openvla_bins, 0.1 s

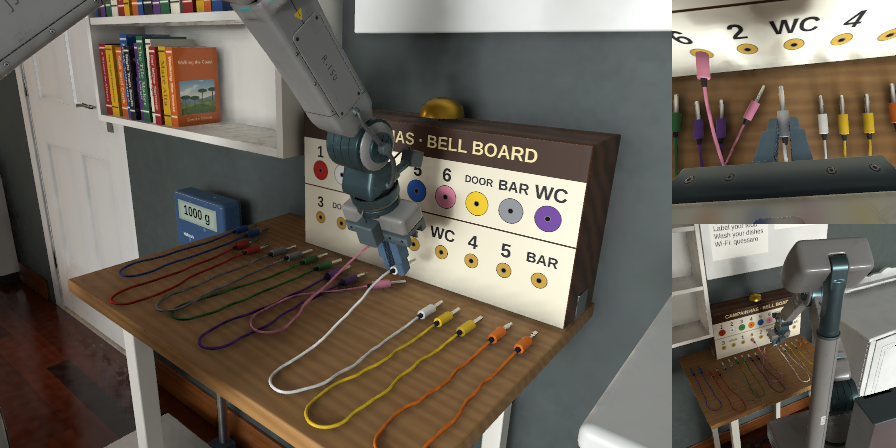R 95 62 834, 28 76 59, 74 22 -63, 12. Camera 394, 1 -95 -32

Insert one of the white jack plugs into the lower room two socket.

127 124 138 128 127 128 1
